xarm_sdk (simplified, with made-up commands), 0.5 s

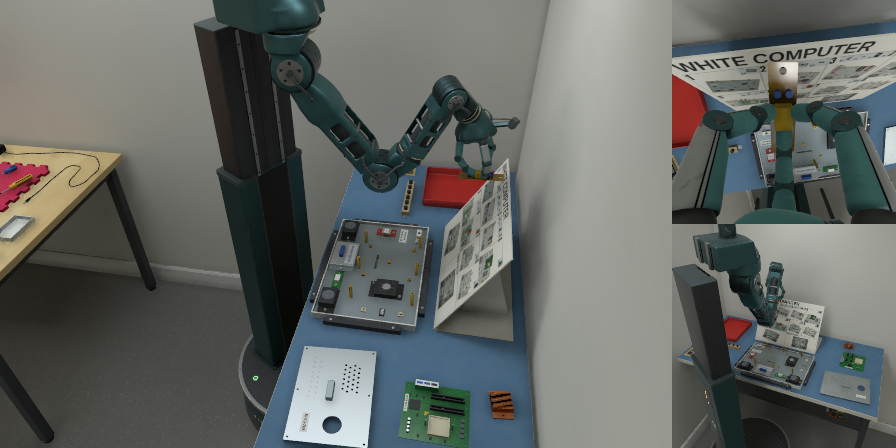R 430 281 301, 24 4 -97, -8 -100 -6, 19, tips 0 -18 152, 15 9 152, -15 9 151. Base. Camera 988 -775 1043, -57 55 -62, 72 69 -5
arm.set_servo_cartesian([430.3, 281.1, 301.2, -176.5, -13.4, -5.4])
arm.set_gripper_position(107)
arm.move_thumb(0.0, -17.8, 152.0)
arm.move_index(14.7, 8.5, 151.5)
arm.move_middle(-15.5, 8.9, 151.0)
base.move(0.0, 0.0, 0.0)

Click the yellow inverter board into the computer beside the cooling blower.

arm.set_servo_cartesian([426.0, 167.6, 238.7, -176.7, -9.3, -8.7])
arm.set_gripper_position(24)
arm.move_thumb(0.0, 0.1, 143.0)
arm.move_index(-6.2, -5.0, 138.6)
arm.move_middle(3.5, -4.0, 139.1)
